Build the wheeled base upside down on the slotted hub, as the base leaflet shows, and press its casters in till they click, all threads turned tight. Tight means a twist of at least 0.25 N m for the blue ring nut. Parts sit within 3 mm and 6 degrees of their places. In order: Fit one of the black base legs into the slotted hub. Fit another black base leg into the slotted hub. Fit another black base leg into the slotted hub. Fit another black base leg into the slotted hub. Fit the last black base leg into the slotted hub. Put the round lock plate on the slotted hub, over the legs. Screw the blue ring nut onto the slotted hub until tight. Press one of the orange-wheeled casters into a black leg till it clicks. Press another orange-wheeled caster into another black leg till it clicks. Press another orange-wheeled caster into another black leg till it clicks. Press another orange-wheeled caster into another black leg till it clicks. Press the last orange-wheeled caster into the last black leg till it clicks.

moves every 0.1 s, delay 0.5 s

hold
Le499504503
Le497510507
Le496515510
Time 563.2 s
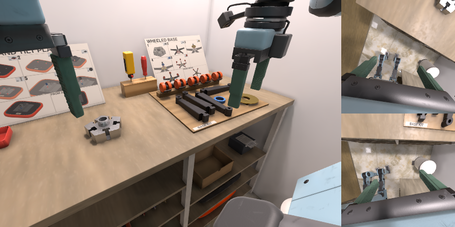C531 R545539330500600500567500574110e615498301 L464528283500600500568500574110e430499219 E453531

Le496517510
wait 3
B503500500
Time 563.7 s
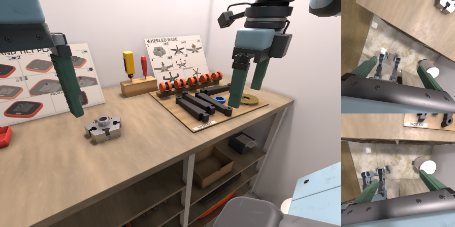C531 R545539330500600500567500574110e615498301 L465528283500600500568500574110e429502221 E453531

B515501500
B531502500
B544502500
B550502500
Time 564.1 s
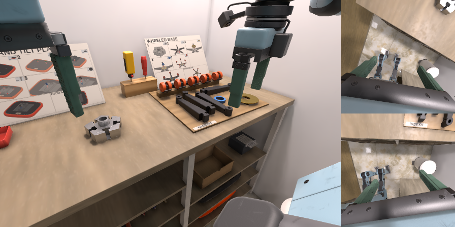C531 R545538330500600500567500574110e615498301 L465528283500600500567500574110e429505223 E453531

B548502500
B537502500
B521501500
B506499501
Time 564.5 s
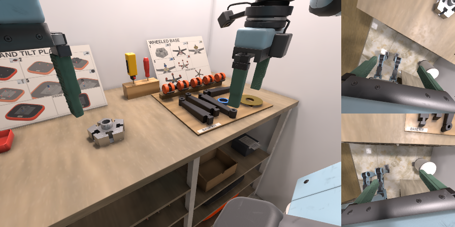C531 R545538330500600500567500574110e615498301 L465528283500600500567500574110e428505223 E453531

B498495505
B498490510
B501485516
B502480521
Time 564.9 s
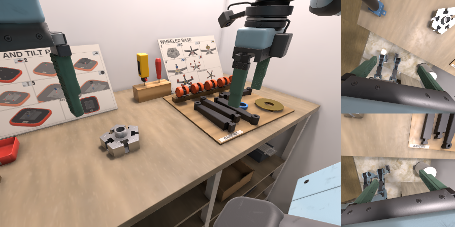C531 R545538330500600500567500574110e616498300 L465528283500600499568500574110e430504222 E453531

B503475525
B503472528
B504469532
B504466534
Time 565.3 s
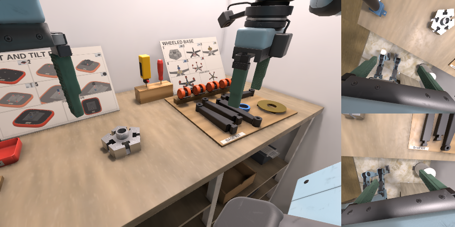C531 R545538330500600500567500574110e615498301 L465528283500600500568500574110e429505223 E453531

B504464537
B504463538
B504463538
B504463537
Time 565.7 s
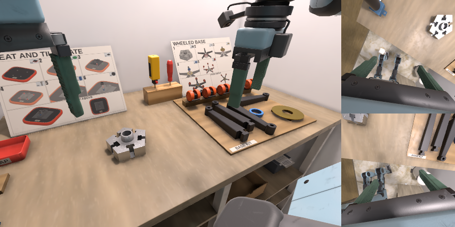C531 R545538330500600500567500574110e615498301 L465528283500600500568500574110e428505223 E453531

B504465536
B504467534
B503470531
B503473528
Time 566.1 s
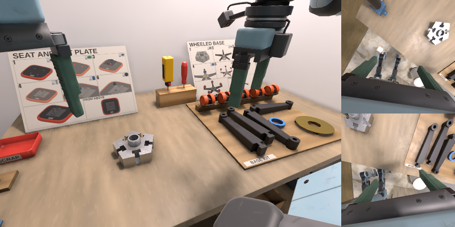C531 R545538330500600500567500574110e615498301 L465528283500600500568500574110e428505222 E453531

B502476524
B502481519
B501486514
B501491510
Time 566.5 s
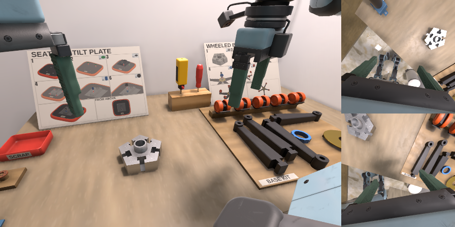C531 R545538330500600500567500574110e615498301 L465528283500600500568500574110e429505222 E453531

L499500499
hold
hold
hold
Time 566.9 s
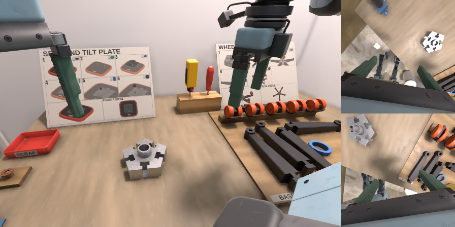C531 R545538330500600500567500574110e615498301 L465528283500600500568500574110e428505222 E453531

hold
E499501
E494513
E486530
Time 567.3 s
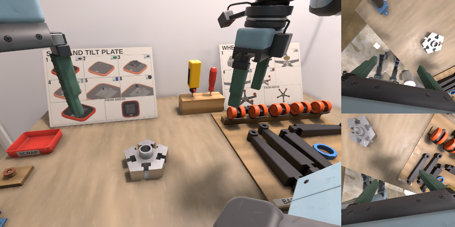C531 R545538330500600500567500574110e615498301 L465528283500600500568500574110e429505223 E453531

E480541
E483535
hold
hold
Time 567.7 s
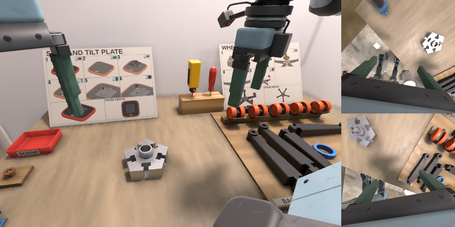C532 R545538330500600500567500575110e615498302 L464528283500600500567500574110e429504222 E452531

hold
hold
hold
hold
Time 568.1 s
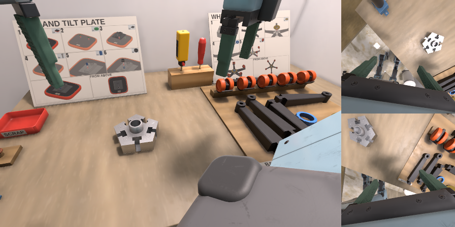C540 R537535334500600500561500579110e609495310 L460524281500600500562500579110e429501218 E448540

R505502506500506500460 L489500496500498500500
R512505514500512500460 L476500492500496500500
R519508522500520500460 L461500488500493500500e483496476
R524510528500526500460 L450500484500492500500e480495470
R530512531500530500469 L442499479500490500500e476502468
R532512531500532500500 L441501475500490500500e476506470
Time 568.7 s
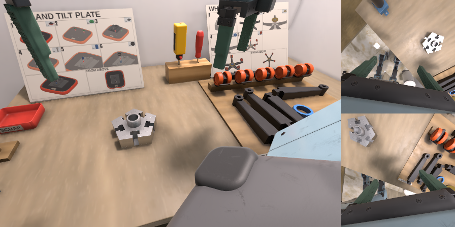C541 R537535334500600500561500579110e609495311 L460524281500600500561500579110e428501217 E448540

R534513531501533500500 L444501467500490500500
R536513530501534499500 L450500457500490500500
R537513528500534499500e504495488 L455500450500490500500
R538513525500533500500e502494490 L459501448500490500500e483505449
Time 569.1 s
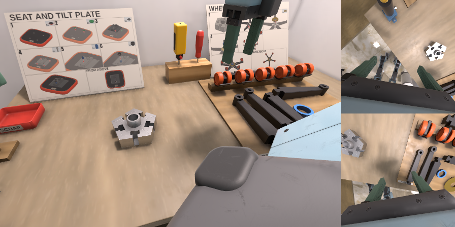C541 R546538344499600500583501555057e614497308 L442524275500600500553500585110e419501206 E448540

R539513524501533500500 L462501449499491501500e489502449
R539513522501533499500 L466501453499492501500e494501454
R541513520500533499500 L471501460499493500500e498500460
R542513518500534500500 L475500467500494500500e500500468
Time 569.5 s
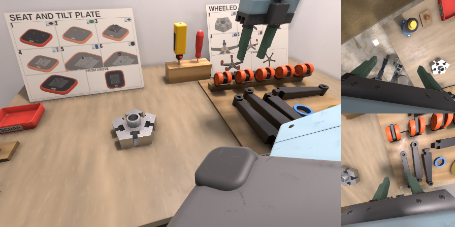C541 R561544357500600500600500509048e616497304 L419524259501600500539500592110e409504188 E448540

R542513516500533500500 L483500477500496500500e501499479
R543513515500533500500 L489500485500497500500
R545513513500533500500 L495500493
R545515511501533499500
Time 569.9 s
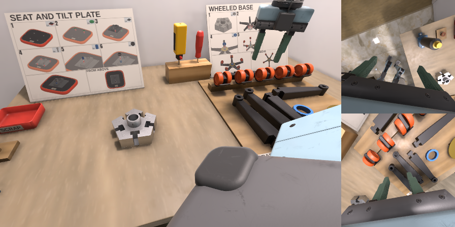C541 R577550367500600500592500460048e617496301 L403525238500600500526500596110e406505167 E448540

R544518509501531499500
R539523507500527500500
R527529504500519500500
R515532502500510500500
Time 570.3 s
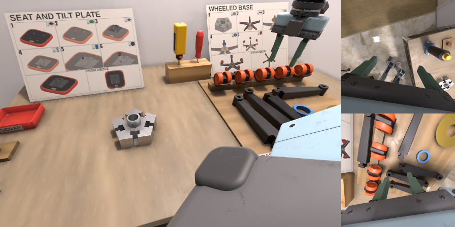C541 R596556374499600499561500421048e618496300 L396525229500600500521500598110e406505160 E448540

R506526501500504500500
R502517500
R500508500
hold
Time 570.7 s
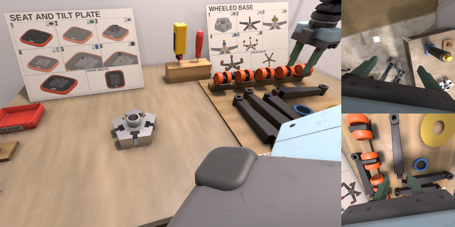C541 R614565377500600500522500403048e619499301 L396525229500600500521500598110e406505160 E448540

hold
hold
R500507499
R500515498
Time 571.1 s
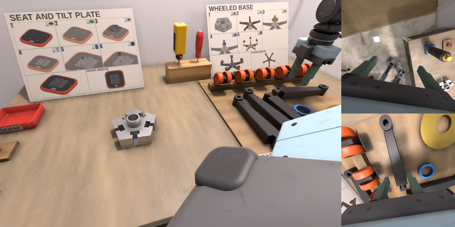C541 R616575378499600500516500401048e621502302 L396525229500600500521500598110e406505160 E448540

R500521499
R501523500
R500521500
R500515500
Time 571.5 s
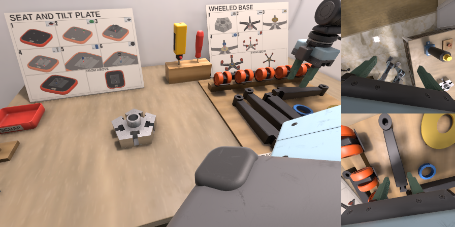C541 R616576378500600500517500401048e621502302 L396525229500600500521500598110e406505160 E448540

R500508500
R500502500
hold
hold
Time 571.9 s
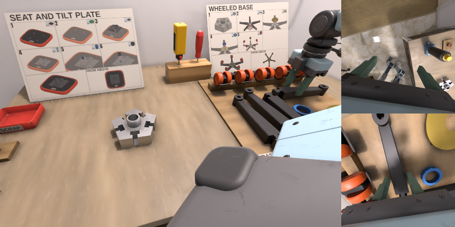C541 R616585377499600500517500401048e622505304 L396525229500600500521500598110e406505160 E448540

hold
R500500500500500499460
R500500500500500499460
R500500500500500500460
R500500500500500500490
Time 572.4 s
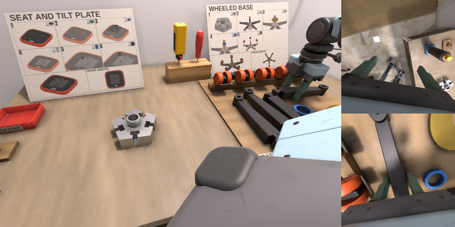C541 R616587377499600500517500401048e622505304 L396525229500600500521500598110e406505160 E448540

R500498500500500500490
R500489500500500500490
R497478499500499500500
R486468497500497500500
R472462496500494500500
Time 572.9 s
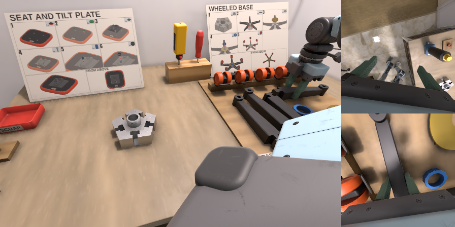C541 R616587377500600500517500401036e622505304 L396525229500600500521500598110e406505160 E448540

R458463494500491500500
R449467492500489500500
R444471492500488500500
R442475492500487500500
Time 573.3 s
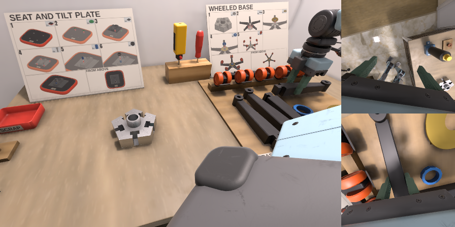C541 R614579377500600500519500402036e621502302 L396525229500600500521500598110e406505160 E448540

R441484491499487500500
R438491491499486501500
R437497491500486501500
R437499491500486500500
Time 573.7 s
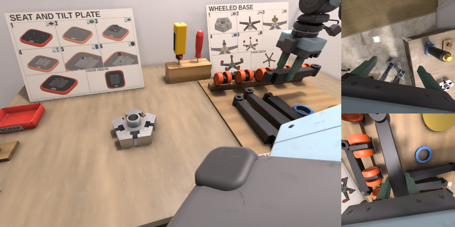C541 R593564374501600500534500406036e617495301 L396525229500600500521500598110e406505160 E448540

R437500491500486500500
R437501492500486501500
R436501491500486501500e468496525
R437501491500486501500e462493523
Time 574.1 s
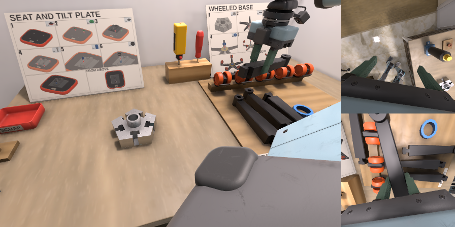C541 R567559370500600500552500414036e610492307 L396525229500600500521500598110e406505160 E448540

R437503491500486501500
R436506491500486501500
R437511492500487500500e454501523
R438516492500487501500e454507524
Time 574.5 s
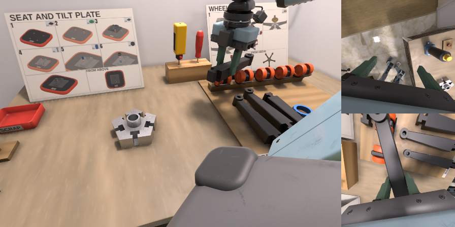C541 R540559366501600500568499427036e599491317 L396525229500600500521500598110e406505160 E448540

R443519492500488501500e457513523
R449521493500489501500e461516520
R462524496500492501500e471518517
R475525498501495501500
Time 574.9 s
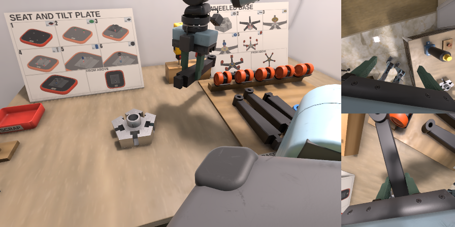C541 R514562362501600500582499442036e580489327 L396525229500600500521500598110e406505160 E448540

R486521500501497501500
R493515500
R498508500
R500502500500500500500
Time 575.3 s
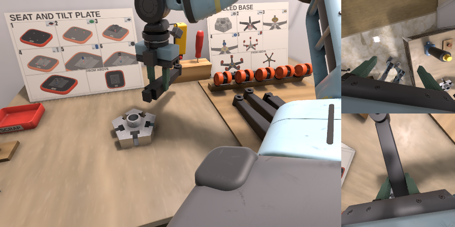C541 R493571358501600499590499456036e563496335 L396525229500600500521500598110e406505160 E448540

hold
hold
hold
R501500501
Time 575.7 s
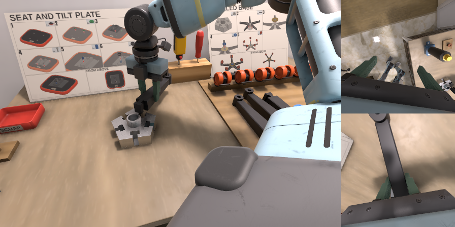C541 R489578358500600500591500459036e558498337 L396525229500600500521500598110e406505160 E448540

R503502501
R504503500
R504503500
R502503500
R500504500
R500505500
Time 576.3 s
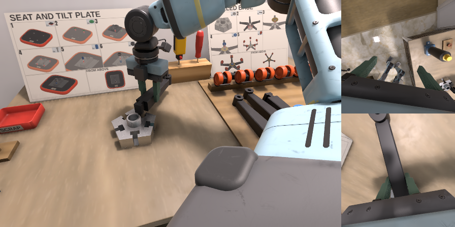C541 R489578358500600500591500459036e559498337 L396525229500600500521500598110e406505160 E448540

R500505500
R500506500
R500506500
R500506501
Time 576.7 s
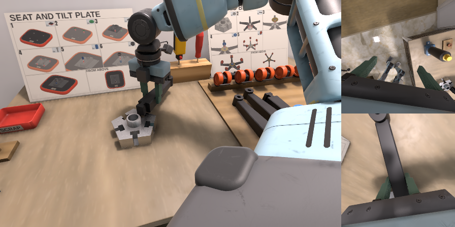C541 R490580358500600500591500459036e559499338 L396525229500600500521500598110e406505160 E448540

R500505501
R500505500
R500506500
R500506500
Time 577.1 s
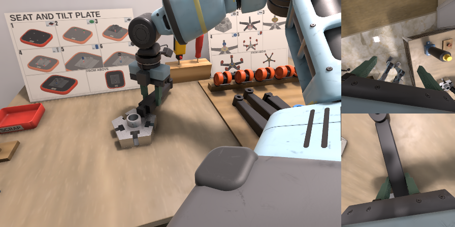C541 R490582358500600499591500459036e559500338 L396525229500600500521500598110e406505160 E448540

R500505500
R500505500
R500505500
R500505500
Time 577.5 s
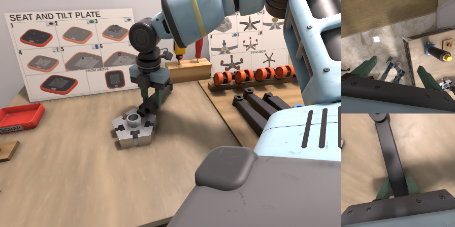C541 R490585358500600500591500459036e558500339 L396525229500600500521500598110e406505160 E448540

R500504500
hold
hold
R500501500500500500512
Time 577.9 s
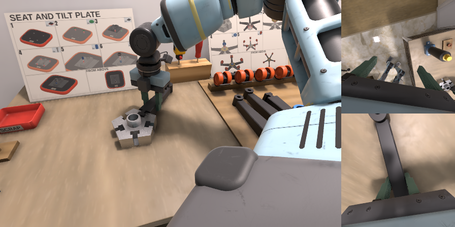C541 R490587358500600500591500459036e558501339 L396525229500600500521500598110e406505160 E448540

hold
hold
hold
hold
R500492500
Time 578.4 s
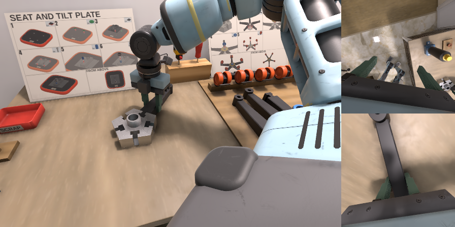C541 R490588358500600500591500459036e557501339 L396525229500600500521500598110e406505160 E448540

R501482500
R507470504500502500500
R517463510500505500500
R532466518500509500500
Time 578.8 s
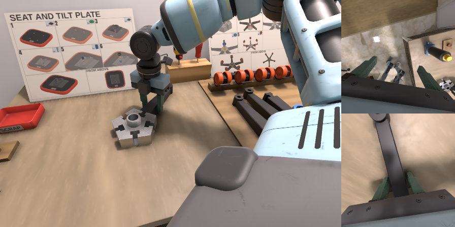C541 R490589358500600500591500459048e557501339 L396525229500600500521500598110e406505160 E448540

R545475525500513500500
R552482529500515500500
R555485531500516499500
R555486531500516499500
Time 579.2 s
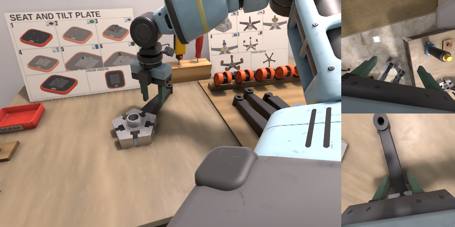C541 R494577360500600500590500456048e563498337 L396525229500600500521500598110e406505160 E448540

R555486530500516499500
R555487531500516500500
R556489531500516500500e524510493
R557492531500516499500e519509494
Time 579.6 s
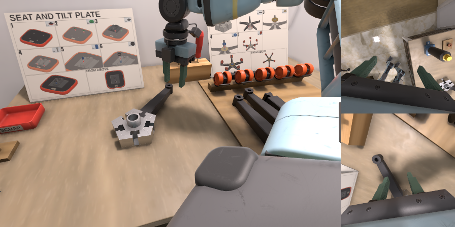C541 R514568372499600500578501438048e581501335 L396525229500600500521500598110e406505160 E448540

R556495531500516499500e515509496
R556498531500517499500
R556499532501517499500 L500500500
R554501531501516499500
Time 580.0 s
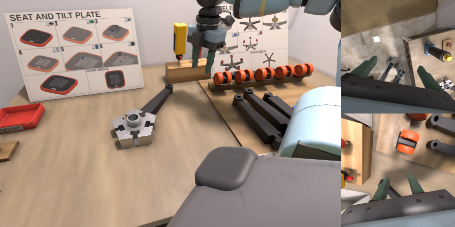C541 R537563385499600500562500421048e594507332 L396525229500600500521500598110e406505160 E448540

R550503528500514499500
R541508523500512499500
R531515518501509499500
R519517512501506499500
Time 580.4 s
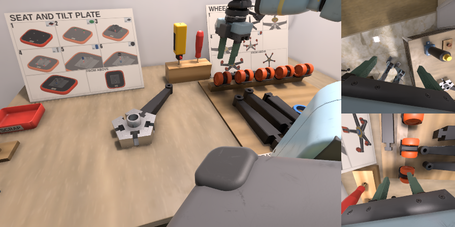C541 R561562398499600499541500409048e600512331 L396525229500600500521500598110e406505160 E448540

R511515507
R504509503
R501504501
hold
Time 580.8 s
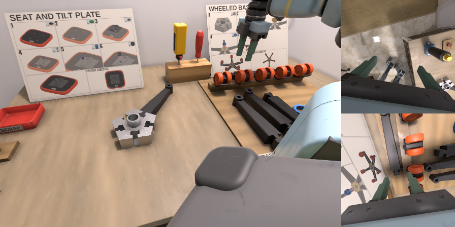C541 R578565407500600499524499403048e599516334 L396525229500600500521500598110e406505160 E448540

hold
R501507501500501500500
R501514503
R501521502
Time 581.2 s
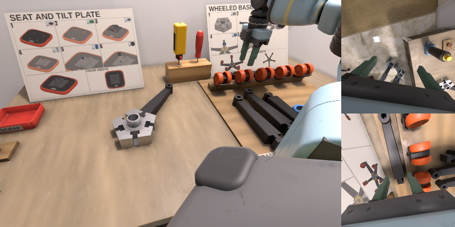C541 R581570409500600500522500402048e600518335 L396525229500600500521500598110e406505160 E448540

R501523501
R500520500
R500516500
R500510501e500501500
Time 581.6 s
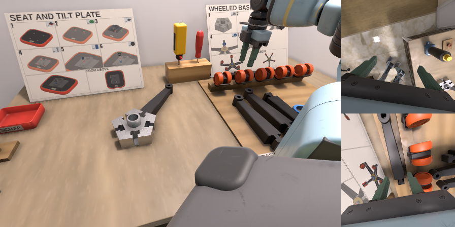C541 R581573410500600500521500402048e600520335 L396525229500600500521500598110e406505160 E448540

R500506501
R500502502
R499501504
R498501506
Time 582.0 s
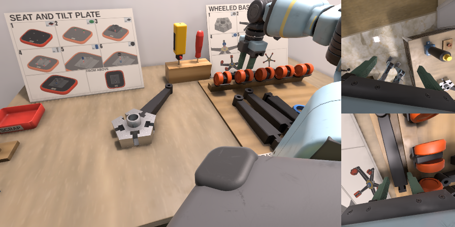C541 R581581410500600500521500402048e601524335 L396525229500600500521500598110e406505160 E448540

R498501506
R503502504
R508503503
R511506503
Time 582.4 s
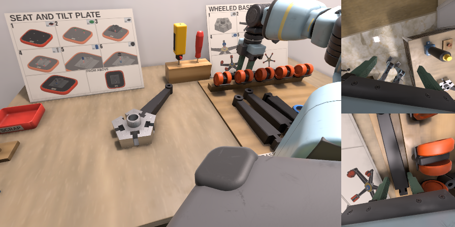C541 R581583411500600500521500402048e600524336 L396525229500600500521500598110e406506160 E448540

R510509502
R506508501
R502505501
hold
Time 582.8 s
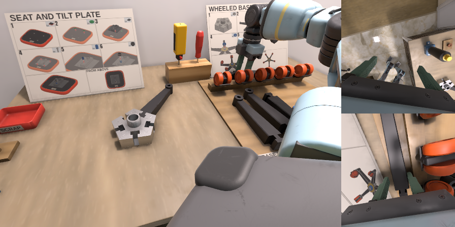C541 R583584413500600500521500402048e598525337 L396525229500600500521500598110e406506160 E448540

hold
hold
R500500500500500500460
R500500500500500500460
